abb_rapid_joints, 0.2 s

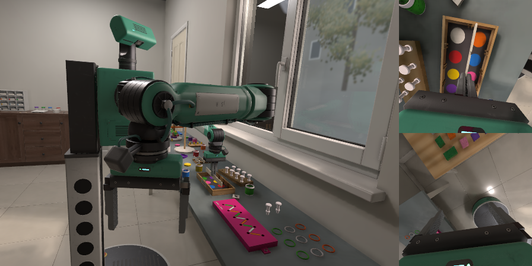R joints 93 34 87 118 88 90 136, 79 -683 263, 1 -1 -100, -95 32 -1, 110. L joints 70 19 -94 101 69 -83 -5, 489 -6 64, 0 0 -100, -100 -1 0, 2. Torso joints 656. Base. Camera 42 -1041 494, 32 93 -19, 95 -31 6
T_ROB_R: MoveAbsJ [92.9,33.7,87.3,118.3,88.0,90.0,136.5], vmax, fine, tool0;
T_ROB_R: g_MoveTo 110.0;
T_ROB_L: MoveAbsJ [70.2,18.7,-94.4,101.4,68.9,-83.2,-4.9], vmax, fine, tool0;
T_ROB_L: g_MoveTo 2.0;
Set_torso [655.6];
Set_base [0.0,0.0,0.0];

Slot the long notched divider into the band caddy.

T_ROB_L: MoveAbsJ [70.2,18.9,-94.4,101.4,69.0,-83.2,-5.0], vmax, fine, tool0;
T_ROB_L: g_MoveTo 0.4;
